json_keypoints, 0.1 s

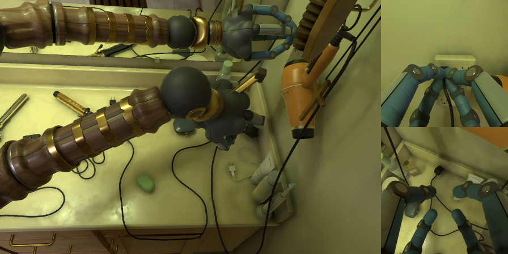R 692 -265 316, 52 -37 -77, -84 -10 -53, 48, tips 0 -34 179, 34 0 179, 0 34 179, -33 0 179. L 905 -338 445, 34 -94 5, -67 -21 71, 2, tips 0 10 178, 11 0 176, 0 -12 178, -11 0 176. Base. Camera 266 -214 852, 56 8 -82, 27 -96 10
{"right": {"points": [629.3, -220.6, 407.7, 720.7, -262.0, 333.7, 663.7, -268.5, 297.8], "thumb": [0.0, -33.7, 178.9], "index": [33.9, 0.0, 178.6], "middle": [-0.1, 33.6, 178.6], "ring": [-33.4, -0.1, 178.7]}, "left": {"points": [864.5, -225.1, 440.0, 897.5, -340.2, 453.5, 912.5, -335.6, 437.5], "thumb": [0.0, 10.3, 178.0], "index": [11.0, 0.1, 176.2], "middle": [-0.2, -11.8, 177.8], "ring": [-10.9, -0.2, 175.9]}, "base": [0.0, 0.0, 0.000]}

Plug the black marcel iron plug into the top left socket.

{"right": {"points": [631.5, -224.0, 405.7, 723.0, -265.1, 331.5, 665.6, -271.6, 295.6], "thumb": [0.0, -33.8, 178.9], "index": [33.3, 0.0, 178.6], "middle": [-0.8, 33.5, 178.6], "ring": [-33.8, -0.2, 178.9]}, "left": {"points": [866.7, -231.4, 439.4, 901.6, -346.0, 451.6, 914.9, -341.7, 437.3], "thumb": [0.0, -13.5, 162.2], "index": [-18.7, 0.2, 154.4], "middle": [-0.1, 21.1, 152.9], "ring": [18.1, -0.1, 154.1]}, "base": [0.3, -0.3, -0.002]}
